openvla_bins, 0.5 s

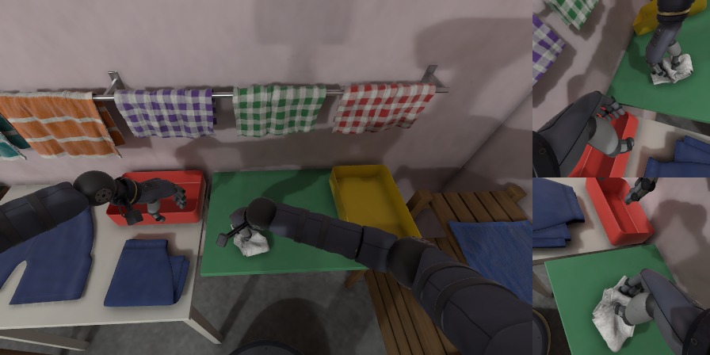R -64 179 739, 10 73 67, -61 -49 62, 6, tips 16 40 122, 21 60 125, 4 60 125, -13 57 122, -28 58 109. L -270 95 691, 0 64 77, -67 57 -48, 46, tips 15 -16 124, 21 -78 125, 4 -77 125, -13 -78 121, -28 -80 109. Base. Head 0 50. Camera 1534, 0 -64 -77

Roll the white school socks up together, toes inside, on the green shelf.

129 128 126 137 123 132 0 128 129 128 128 127 128 128 127 128 128 127 128 128 126 128 128 128 128 128 128 128 123 128 128 128 128 128 128 128 128 128 128 128 128 128 128 128 128 128 128 128 128
